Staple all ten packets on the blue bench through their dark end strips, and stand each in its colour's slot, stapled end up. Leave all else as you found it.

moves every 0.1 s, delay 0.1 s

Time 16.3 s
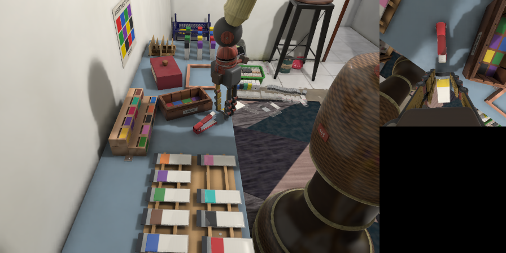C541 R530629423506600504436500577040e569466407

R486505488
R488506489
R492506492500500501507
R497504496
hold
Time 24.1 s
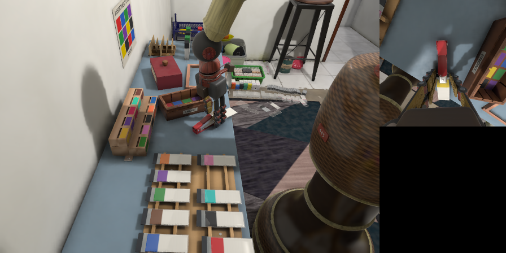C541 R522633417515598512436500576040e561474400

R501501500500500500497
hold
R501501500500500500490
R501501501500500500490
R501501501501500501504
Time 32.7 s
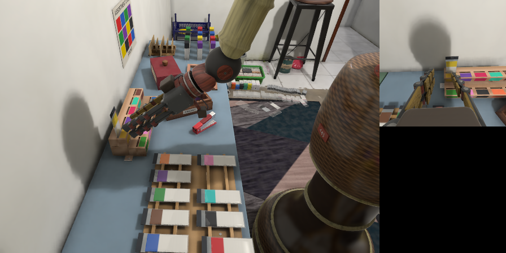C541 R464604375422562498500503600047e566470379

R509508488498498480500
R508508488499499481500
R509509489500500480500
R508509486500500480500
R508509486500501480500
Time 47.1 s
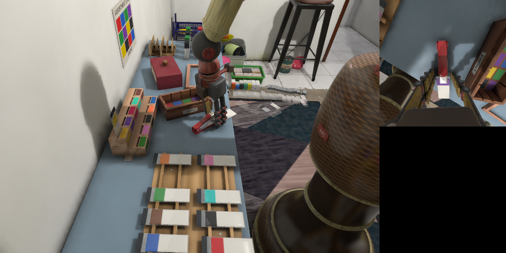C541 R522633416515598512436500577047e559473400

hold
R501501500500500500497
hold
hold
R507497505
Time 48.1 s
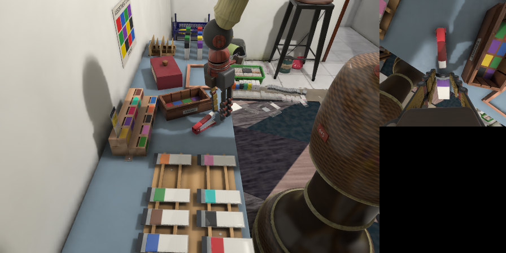C541 R528627422509599508438499578038e567465405

R487461495498508516500
R475470490501508516500
R467480486501509516500
R464485485501509517500
R464488486500509517500
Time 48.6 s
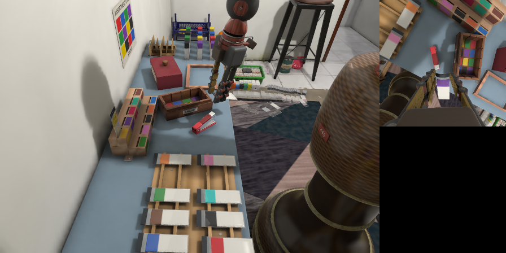C541 R520609419480598506451485586038e582450402

R466489487499509518500
R467489487498509518500e498502491
R467490486497508518500e496504492
R466490486496507518500e494506493
R468492487495507518500e491509494
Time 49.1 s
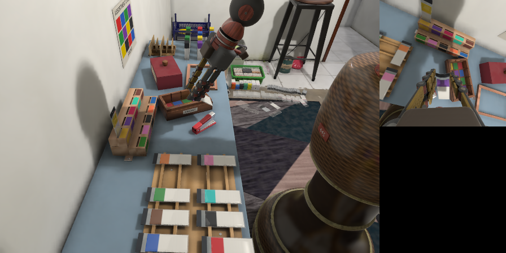C541 R501602413452587510473475593038e582450397

R468491488494506518500
R468491489493505518500
R468491489492503518500
R469492489491502518500
R468492489490501518500
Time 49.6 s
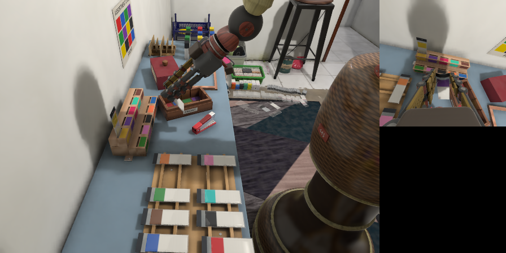C541 R484597407428568508491479597038e578455395

R467492488490501518500
R466492488491501518500
R464492488491502518500
R462494488492503517500
R463496488494503516500
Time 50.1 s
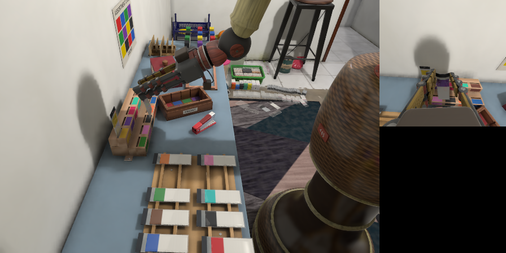C541 R465592401410543501498494600038e569467395

R470501492496502511500
R480507497498501505500
R490506499
hold
hold
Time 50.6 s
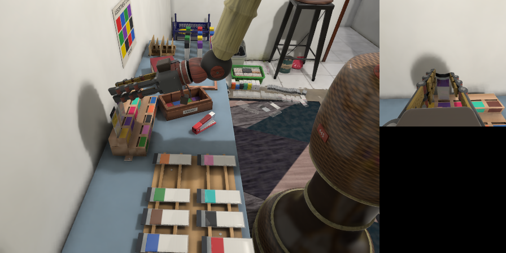C541 R451592397404528502502500600038e561478392

hold
R501505501
R501508501
R501507501
R501504501
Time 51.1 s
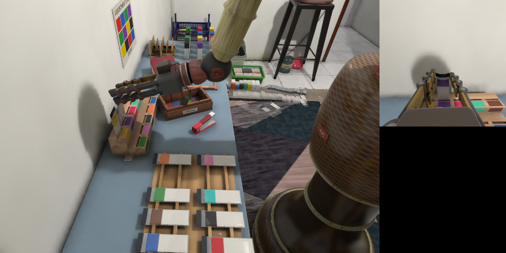C541 R451594397404528502502500600038e560480392

R501504500
R501505500
R501507500
R501510501
R501513501
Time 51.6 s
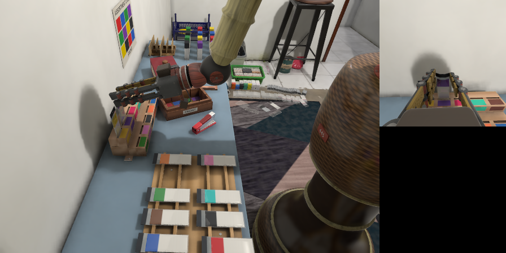C541 R451596397404528502502500600038e559482392

R501512501
R502511500
R502508500
R501504500
hold
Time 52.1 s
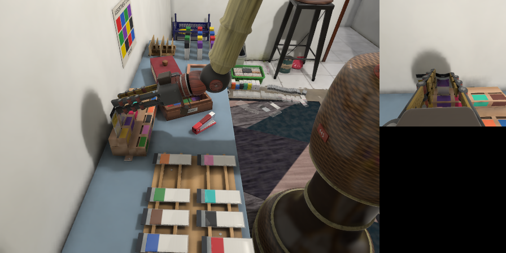C541 R451602397404528502502500600038e557486392

hold
R501501501500500500505
hold
hold
R501500500
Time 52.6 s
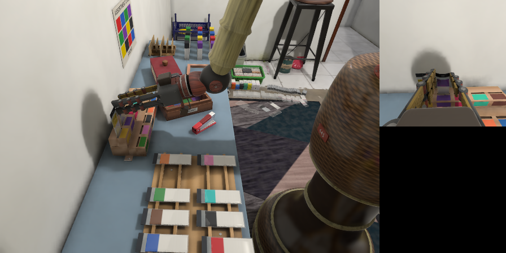C541 R451602397404528502502500600041e557487392

hold
hold
hold
R508497500
R516495498
R526494490500500496500
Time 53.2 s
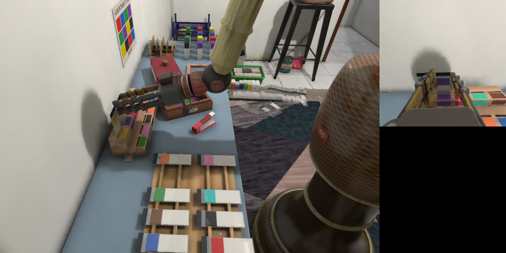C541 R453602397404528502502500600043e557486392

R531497479500500491504
R530501469499500486500
R526506462499499482500
R523508460499498481500
R523508461498497481500
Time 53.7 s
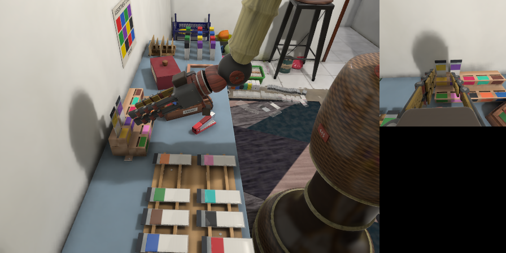C541 R467602383412548501501501600045e564473384

R524508462497496482500
R522506464496496482500
R523508464496496481500
R521507464496497482500
R522508463497498481500
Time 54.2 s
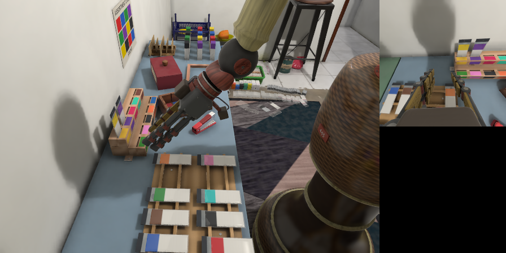C541 R479606362433574493496507600047e571462375

R522508463498499481500
R521508461498499481500
R521508461499500481500
R522508461501501481500
R523508458502501481500
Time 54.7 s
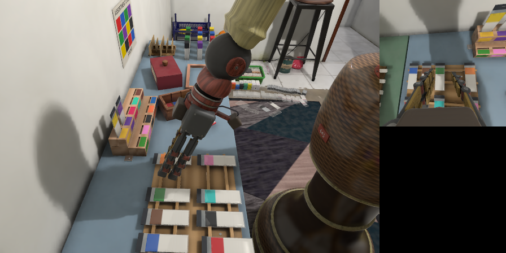C541 R490610342462592490499511599047e572459366

R523510457503501482500
R524511457504501482500
R524511457505501482500
R524511457505501483500
R523513459503500483500
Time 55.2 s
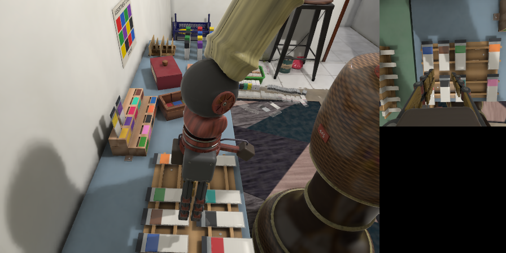C541 R502615319493600498503502600047e568465350

R520515465501500484500
R512517478499500490500
R505517491499500496500
R503511499
hold
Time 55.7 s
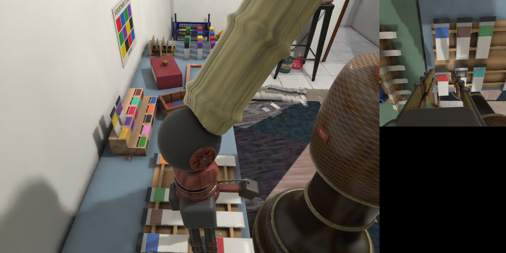C541 R508623306512599501503499600047e563477340

R501500501499500500500
hold
R500501501
hold
hold
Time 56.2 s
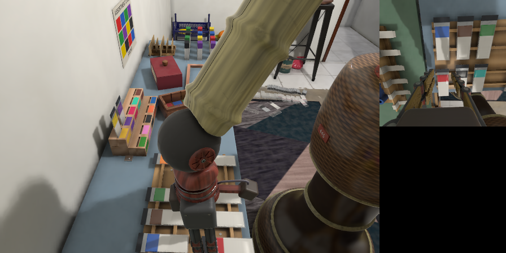C541 R508624306512599500503500600047e563478340

hold
hold
R501500502
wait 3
R501505500
R501510500
R501513500
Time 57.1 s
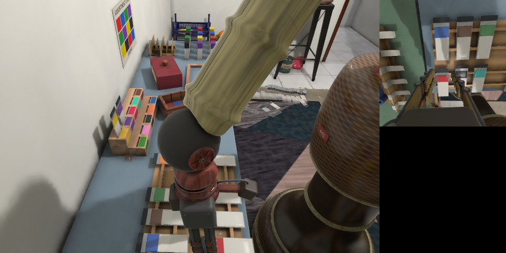C541 R508624306512599500503500600047e562478340

R500513500
R501512501
R501509501
R501504501
hold
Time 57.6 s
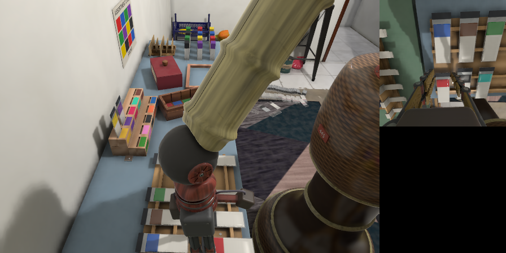C541 R508630306512599500503500600047e560483339

R501501501500500500490
R501501501500500500490
R501501501500500500490
hold
R501501502500500500494
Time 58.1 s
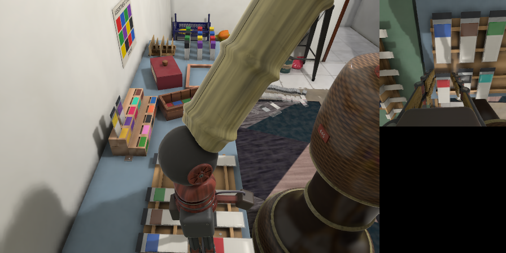C541 R508630306512599500503500600042e560483339

R501501502500500500497
hold
hold
hold
hold
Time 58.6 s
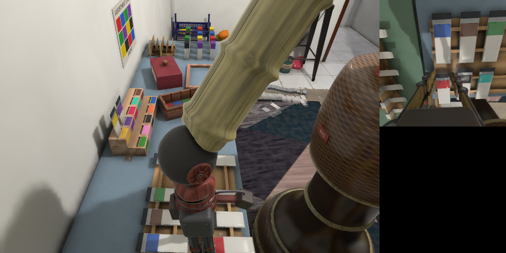C541 R508630306512599500503500600039e560483339

hold
R502493502
R503485506
R505481521500497501500
R510484537500493501500
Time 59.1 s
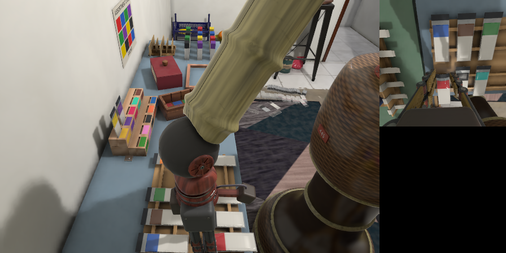C541 R509626308512599500503500600039e561480340

R513491548500491500500
R514497552500491500500
R515501554500491500500
R515501554500491501500
R515500553500491501500
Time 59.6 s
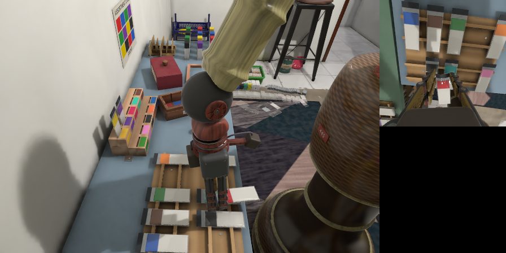C541 R516623334511599501487501599039e564470353

R515500553500490500500
R515500553500490500500
R515501554501491501500
R515501554501491501500
R515501554501490500500
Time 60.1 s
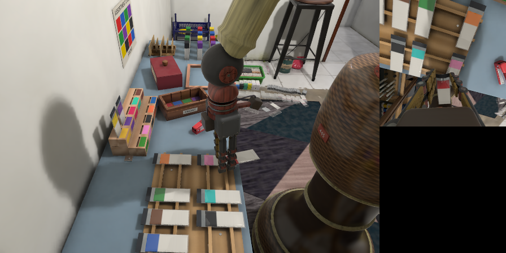C541 R523623362509600502470501595039e566464368

R514500553500490500500
R514501553500491501500
R514501553501491501500
R514501554501490501500
R514500554501490501500
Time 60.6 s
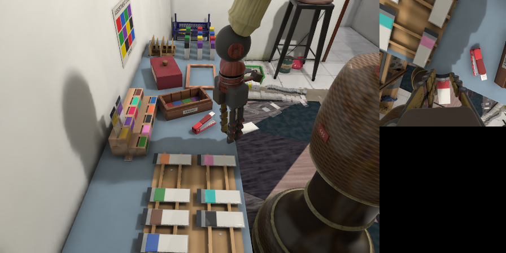C541 R531623390508600503453501588039e569460385

R515501554501491500500
R514501553501491500500
R510503551501491501500
R497510541501493501500
R483516529501495500500
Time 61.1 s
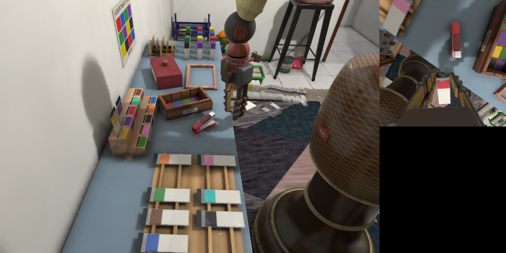C541 R538624418505600504439500579039e573459403

R478517514501497500500
R481513503
R490507499
R497501499
hold
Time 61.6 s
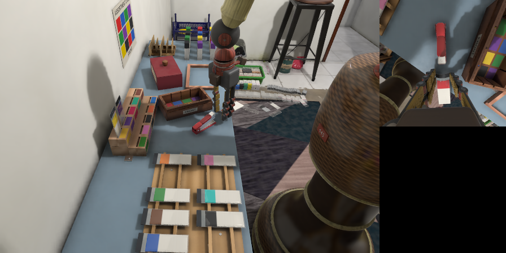C541 R529630423506600504436500577039e567467408

hold
hold
hold
R500501499
R500501498
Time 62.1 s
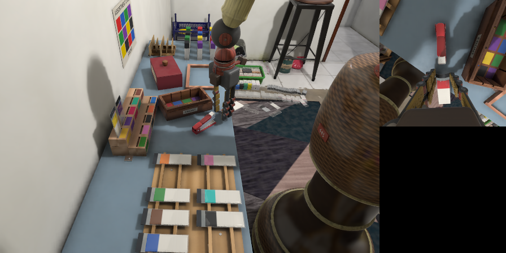C541 R529630423505600505436500577039e567467408

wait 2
R501501500
hold
R498501498
R494502494
R489503491
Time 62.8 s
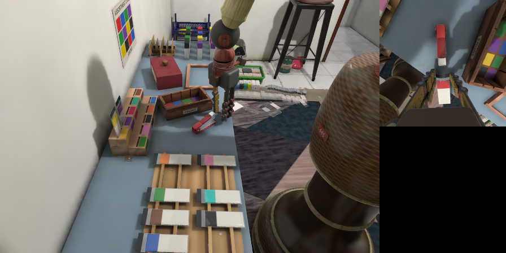C541 R528630422505600505436500577039e567467407

R486503488
R486503488
R490505490
R495505494500500500508
hold
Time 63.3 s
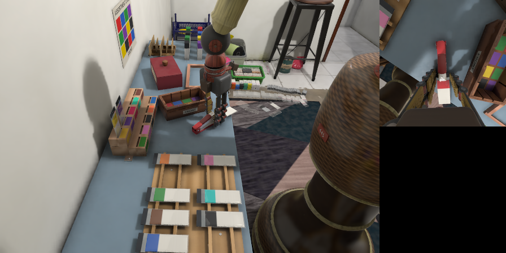C541 R522632417506600505436500577039e563470404

R500501500
hold
hold
hold
hold
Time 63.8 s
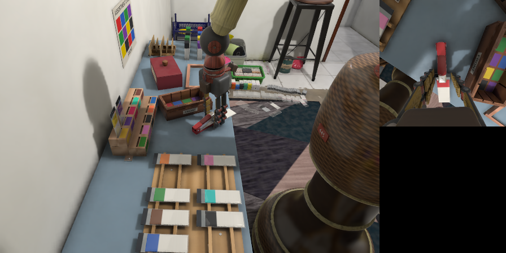C541 R521633417505600505436500577047e562470403

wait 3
R502500500
hold
R501500500
hold
hold
R501489500498499502500
R500477499497499503462
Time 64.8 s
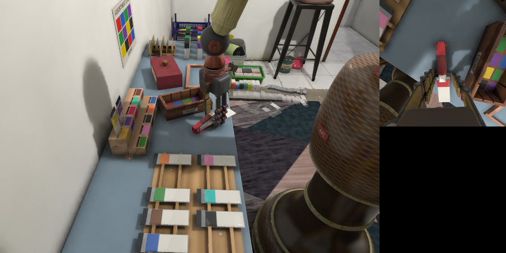C541 R522633417505600505436500577047e562470403

R500469500497500504500
R501470499497500503500
R500481499
hold
R501502500
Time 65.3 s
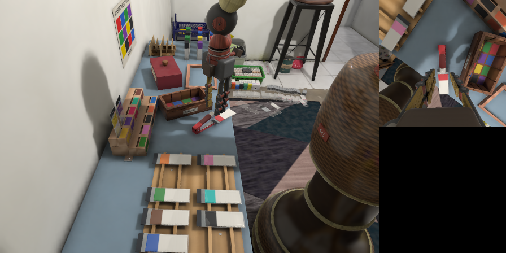C541 R521619416500600500436500577038e571459404

R501501500500500500471
hold
hold
R501501500
R501502500
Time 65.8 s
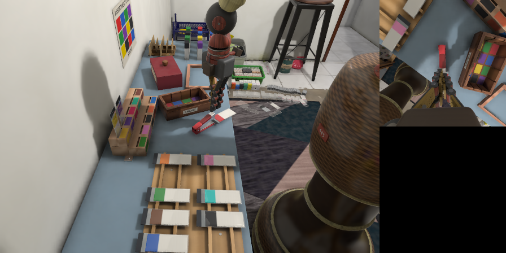C541 R521619416500600500436500577000e571459404

R502506501
R504510502
R504513503
R504513503
R505515502
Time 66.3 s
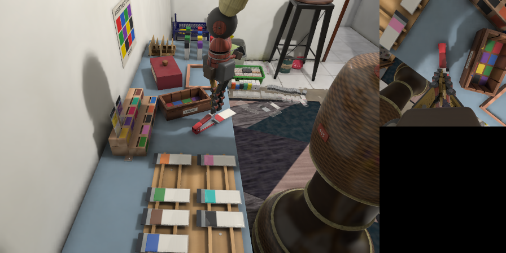C541 R522623417500600500436500577000e569462405

R505517501
R505518500
R506518499
R506518499
hold
